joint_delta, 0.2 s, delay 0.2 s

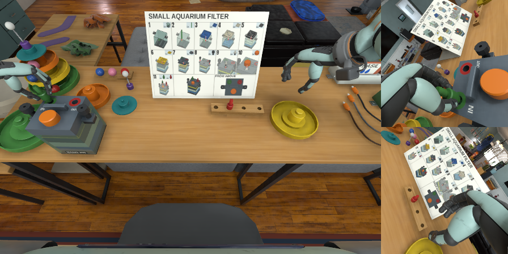R joints 93 96 -88 127 100 -53 43, 431 -266 231, 0 0 -100, 89 45 0, 37, tips 13 15 104, 20 64 105, 5 64 105. L joints 81 105 -93 103 146 -49 -32, 432 410 191, 0 -5 -100, -75 66 -4, 16, tips 14 -23 104, 20 -52 106, 5 -52 105. Torso joints 352. Base. Head 0 54. Camera 90 0 544, 55 0 -84, 0 -100 0

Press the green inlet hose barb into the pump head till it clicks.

R500500500500500500500499t500500500i500500500m500500500 L487495497500498518485485t503479493i498513495m500508496 B500500500 E499500
